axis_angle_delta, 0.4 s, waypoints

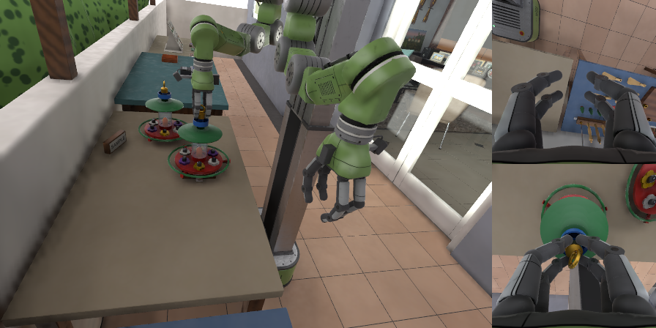R 344 132 235, -1 0 -100, 8 -100 0, 4, tips 18 -9 147, 18 11 147, -18 12 146, -18 -10 147. L 134 655 284, 0 0 -100, -21 98 0, 36, tips 18 26 147, 18 -26 147, -18 -26 147, -18 26 147. Base. Camera 404 1004 611, -23 -81 -54, -97 19 13

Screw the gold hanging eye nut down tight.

right position: 0.0 0.0 0.0; rotation: -0.01 0.01 -1.00 6.2; gripper: 0.3; thumb: 0.0 0.2 0.0; index: 0.0 -0.2 -0.1; middle: 0.0 -0.5 0.1; ring: 0.0 0.7 0.0
left position: 0.0 0.0 0.0; thumb: 0.0 0.0 0.0; index: 0.0 0.0 0.0; middle: 0.0 0.0 0.0; ring: 0.0 0.0 0.0
base: 0.0 0.0 0.0
